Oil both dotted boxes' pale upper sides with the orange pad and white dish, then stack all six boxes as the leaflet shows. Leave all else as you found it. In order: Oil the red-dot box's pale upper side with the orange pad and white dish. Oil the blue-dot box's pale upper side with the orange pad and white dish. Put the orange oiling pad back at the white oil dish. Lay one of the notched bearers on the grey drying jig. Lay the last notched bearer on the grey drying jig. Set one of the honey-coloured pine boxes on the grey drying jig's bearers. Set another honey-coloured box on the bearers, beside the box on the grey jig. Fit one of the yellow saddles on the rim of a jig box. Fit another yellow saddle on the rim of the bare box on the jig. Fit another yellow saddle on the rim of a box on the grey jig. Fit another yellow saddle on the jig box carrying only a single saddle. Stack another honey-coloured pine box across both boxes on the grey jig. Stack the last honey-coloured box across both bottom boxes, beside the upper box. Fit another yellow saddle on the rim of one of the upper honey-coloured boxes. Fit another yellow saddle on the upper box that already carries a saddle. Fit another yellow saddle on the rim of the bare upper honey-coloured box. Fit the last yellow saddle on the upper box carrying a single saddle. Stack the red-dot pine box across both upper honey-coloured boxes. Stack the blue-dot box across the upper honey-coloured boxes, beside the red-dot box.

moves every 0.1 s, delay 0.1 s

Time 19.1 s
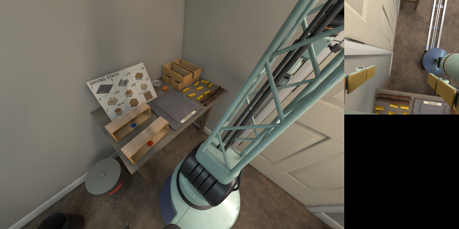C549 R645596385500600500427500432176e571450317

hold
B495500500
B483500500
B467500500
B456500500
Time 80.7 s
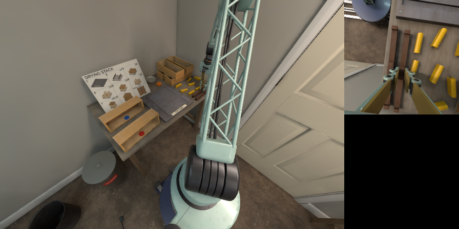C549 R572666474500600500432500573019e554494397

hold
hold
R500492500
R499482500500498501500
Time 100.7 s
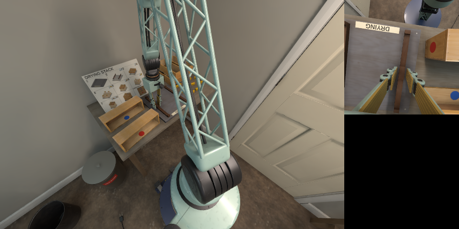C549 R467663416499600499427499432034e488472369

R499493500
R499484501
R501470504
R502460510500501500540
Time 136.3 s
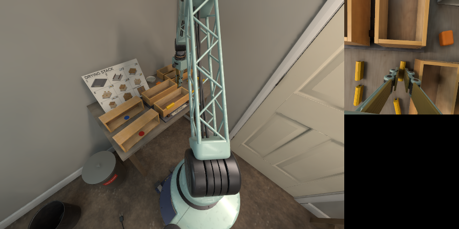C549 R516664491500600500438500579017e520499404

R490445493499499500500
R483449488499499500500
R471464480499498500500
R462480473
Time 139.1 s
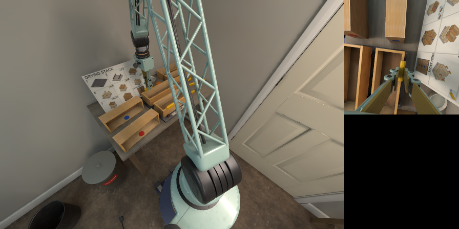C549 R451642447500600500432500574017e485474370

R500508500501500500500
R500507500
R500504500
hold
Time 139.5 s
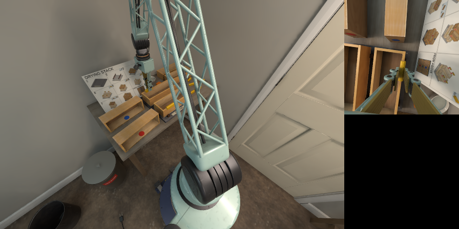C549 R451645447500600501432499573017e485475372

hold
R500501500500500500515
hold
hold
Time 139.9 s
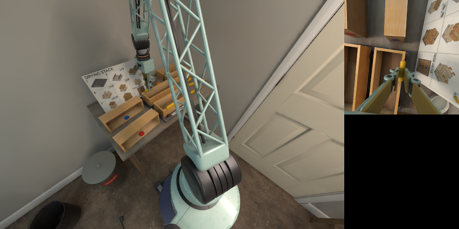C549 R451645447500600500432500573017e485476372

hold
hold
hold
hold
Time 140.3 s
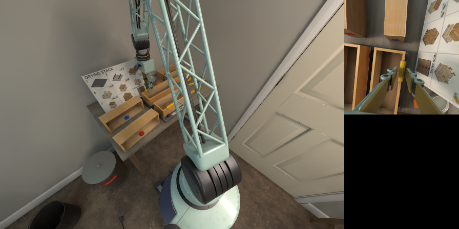C549 R451646447500600501432499573032e485476372

hold
R500491500
R501483500
R509479502
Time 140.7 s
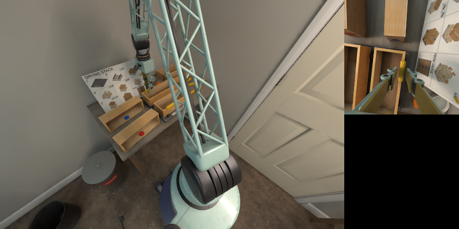C549 R451643447500600501432499573032e485474370

R521482504500500500504
R538486507
R550490509499501500500
R557495512
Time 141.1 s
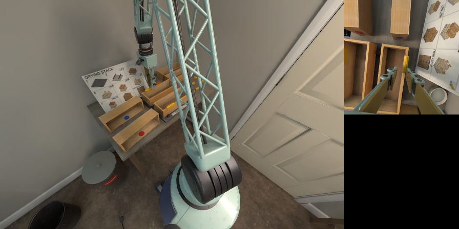C549 R463636449500600501432499573036e495470368

R557497511500501499500
R558498511
R558499511500501498500
R559500511
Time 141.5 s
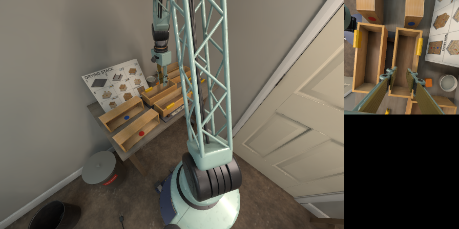C549 R486635453499600501433499574036e508469370

R558501511500501498500
R558502511
R558505511500501498500
R557508511
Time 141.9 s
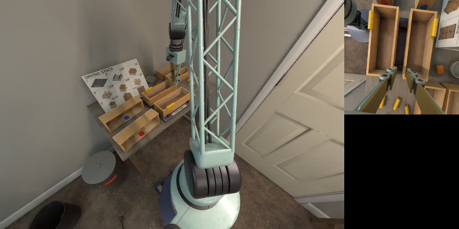C549 R511635457499600500434499575036e520470373

R557512512500501498500
R554518511
R550526509501501498500
R539534507501501498500
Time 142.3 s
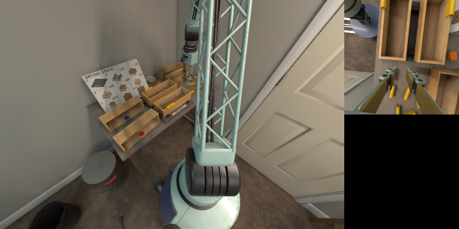C549 R534641461499600499435500576036e532475379

R527536505
R514531504
R506520501
R501509500
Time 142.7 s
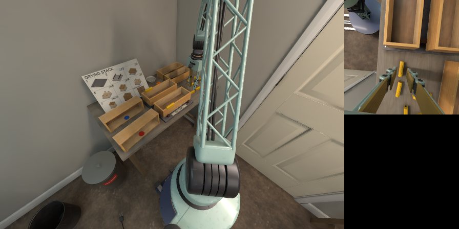C549 R544654463499600499436500577036e537480386

hold
hold
R499500500500501500500
hold
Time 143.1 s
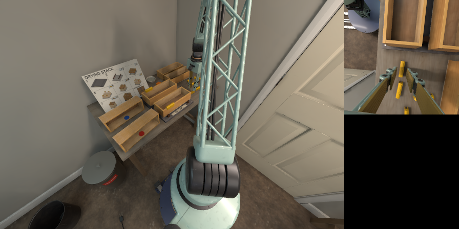C549 R544656463500600500436500577036e537481387

hold
hold
R499506500
R499513500
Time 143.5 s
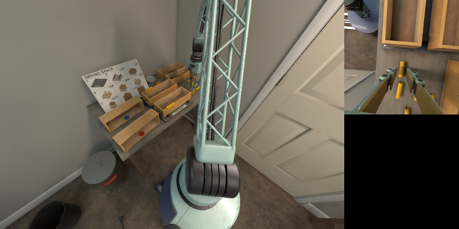C549 R544656463500600500436500577036e537481387

R499522500
R500524499
R500521500
R500514500
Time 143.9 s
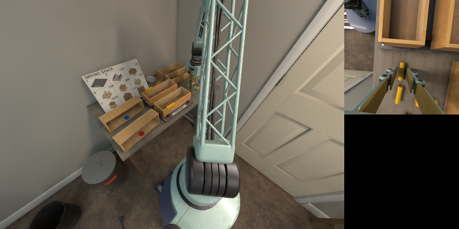C549 R543664463500600500436500577036e537485391

R500506500
R500501500
hold
R500500500500501500476
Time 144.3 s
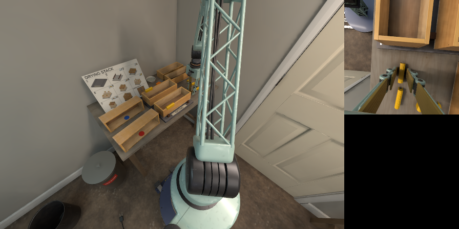C549 R544667463500600500436500577036e537488394

hold
hold
hold
hold
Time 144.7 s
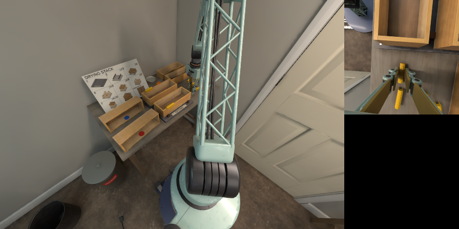C549 R544667463500600500437500578017e537488393

hold
R500500500500500500493
hold
R500500500500500500504
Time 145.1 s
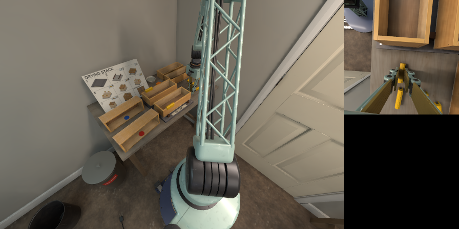C549 R544667463500600500437500578017e537488393

hold
hold
hold
hold
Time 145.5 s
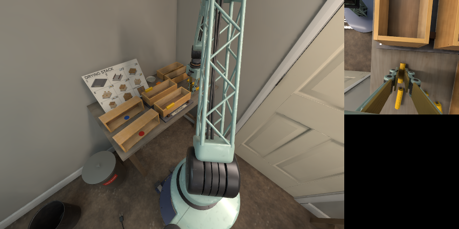C549 R544667463500600500437500578017e537488393

R500493500
R500484500
R499469499500499500500
R498458497
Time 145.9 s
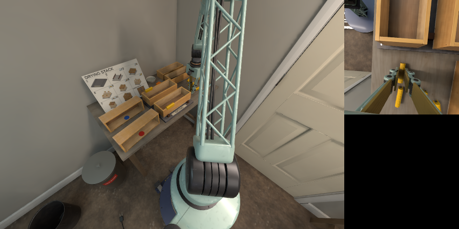C549 R544663463500600500437500578017e537484390

R496452491499499500500
R493452485499498500500
R488459477
R485466469499498500500
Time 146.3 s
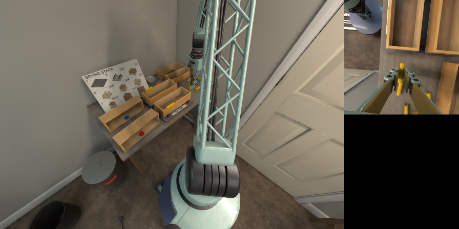C549 R541644459500600501435499576017e534471375

R481478462
R478487456498498501500
R476497453
R477502453498499501500
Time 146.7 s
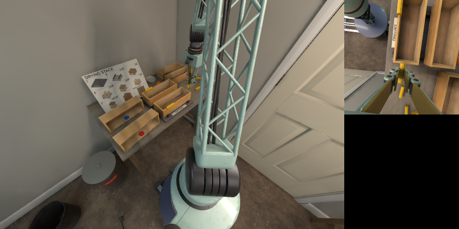C549 R534635445500600502433499575017e530464364

R479507458498499501500
R483510464
R489511477498499501500
R494510488
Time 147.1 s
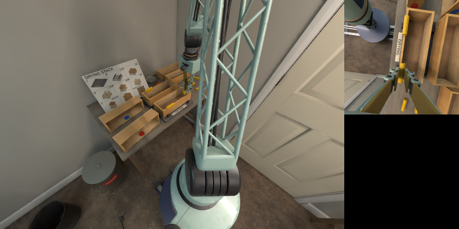C549 R525637428500600502432499574017e526458356

R498507496
hold
hold
hold
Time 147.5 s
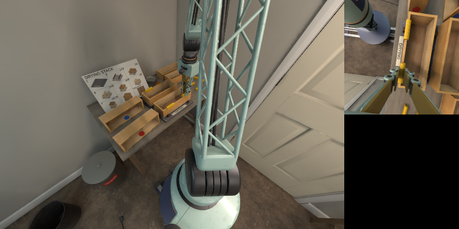C549 R524640425500600500432500573017e525459357

hold
hold
hold
R500503500
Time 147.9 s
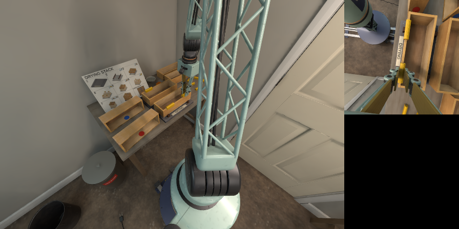C549 R524640425499600500432500573017e525459357

R500506500
R500508500
R500507500
R500507500
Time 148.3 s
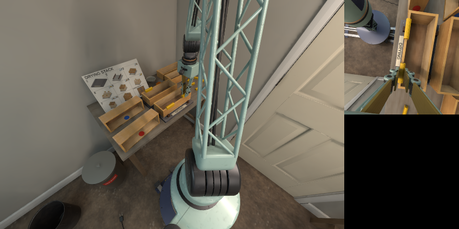C549 R524642425499600500432500573017e525460359

R500507500
R500506500
R500503500
R500501500
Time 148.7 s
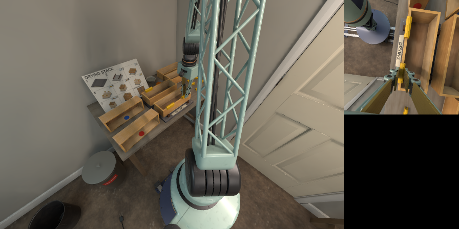C549 R524645425499600500432500573017e525461361

hold
hold
R500500500500500500515
hold
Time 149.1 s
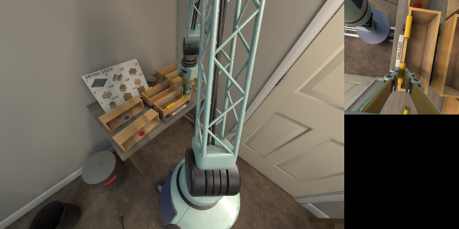C549 R524645425500600500432500573017e525461361

hold
hold
hold
hold
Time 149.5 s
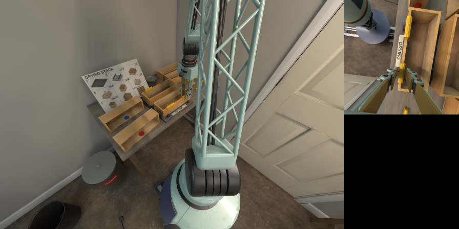C549 R524645425500600500432500573032e525461361

hold
hold
R500492500
R501484501
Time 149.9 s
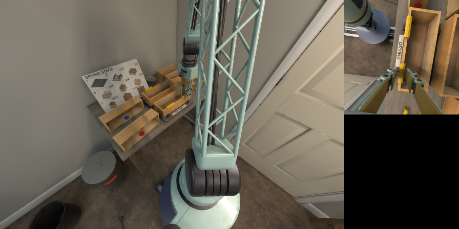C549 R524645425500600500432500573032e525461360

R505479508
R512481517500501500504
R521486531
R528490541500502500500
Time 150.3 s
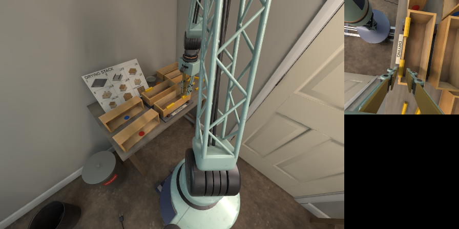C549 R527637430499600500432499574032e528460358

R532496548500503499500
R533499548500503499500
R533501549501503499500
R533503549501503499500
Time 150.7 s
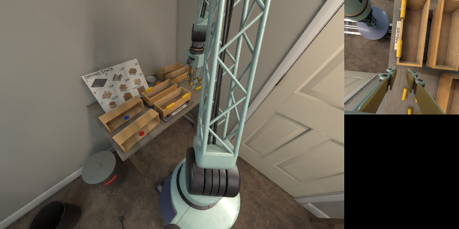C549 R539635446499600499435500576036e533465366

R533506548501503499500
R532512547502503499500
R530521544502503499500
R526529539
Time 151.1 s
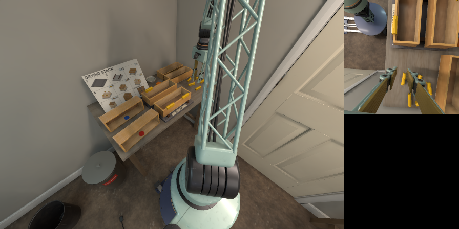C549 R552637466499600498438501579036e541475379

R520537530502502498500
R513539519
R506532510503502499500
R503521504
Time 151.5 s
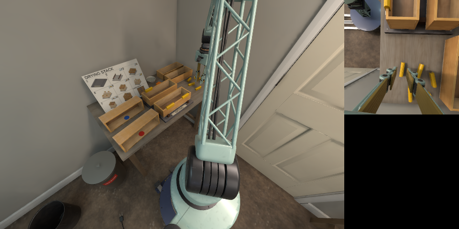C549 R562652479499600498440501580036e547490394

R500509500
R499503500
R500500500501500499500
hold
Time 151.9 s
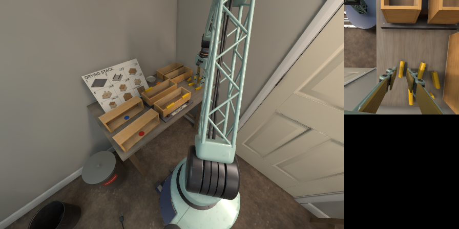C549 R562656479500600500441500581036e547490395

hold
hold
R500507500
R500514499
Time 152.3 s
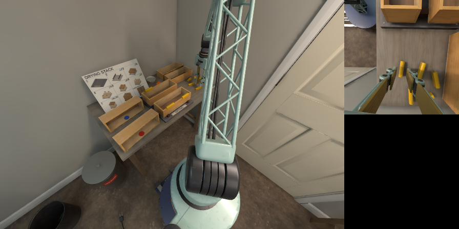C549 R562656479500600500441500581036e547490395

R501522499
R501524500
R500522500
R500515500
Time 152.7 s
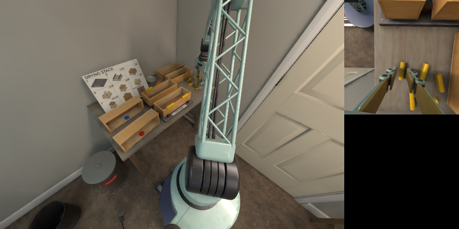C549 R562663479500600500441500581036e548494398

R500505500
hold
hold
R500500500500500500476
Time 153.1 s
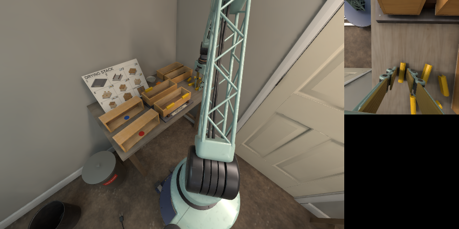C549 R562667479500600500441500581036e548496400

hold
hold
hold
hold
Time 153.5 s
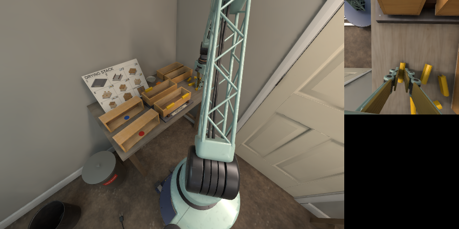C549 R562667479500600500441500581017e548496400

hold
R500500500500500500493
hold
hold
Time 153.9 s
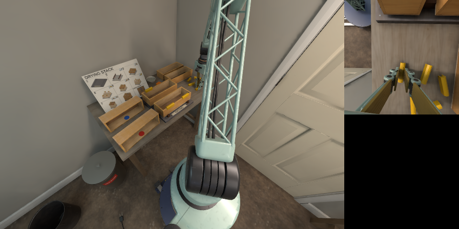C549 R562667479500600500441500581017e548496400

R500500500500500500504
hold
hold
R500492500
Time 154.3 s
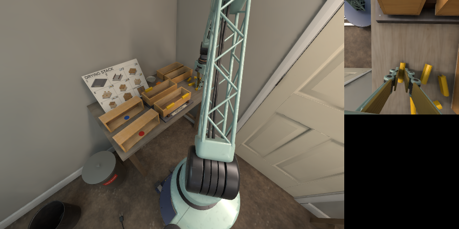C549 R562667479500600500441500581017e548496400

R499481500
R494463499500499500500
R488452499500498500500
R477449498499498500500
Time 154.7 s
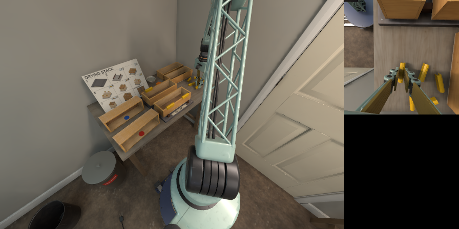C549 R561660479500600501441500581017e547492396

R467455498499498500500
R456465497499498500500
R449472496499498500500
R444483496499498501500
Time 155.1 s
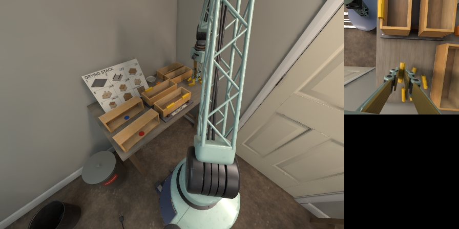C549 R549641478501600501439500579017e538481387

R443489495499498501500
R441494495499498501500
R441498495499497502500
R441501496
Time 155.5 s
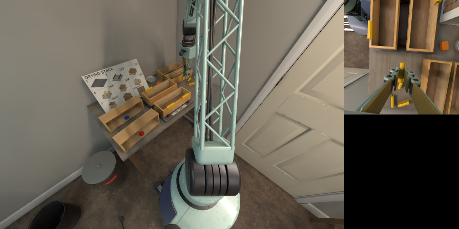C549 R525635476502600500436501577017e525478383

R441502495500498502500
R441503495500498502500
R442504495500498501500
R446507496500498501500
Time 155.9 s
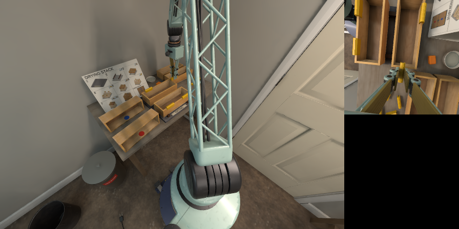C549 R501635475501600500434501575017e512478383

R453509496
R468510498500499502500
R482509499
R494506500
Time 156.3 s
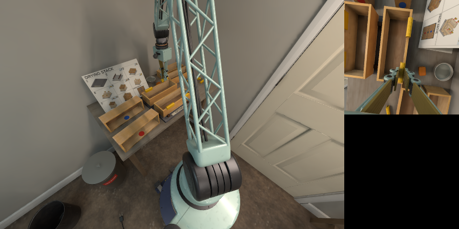C549 R481639473502600500432501574017e501481384

hold
R501500500
hold
hold
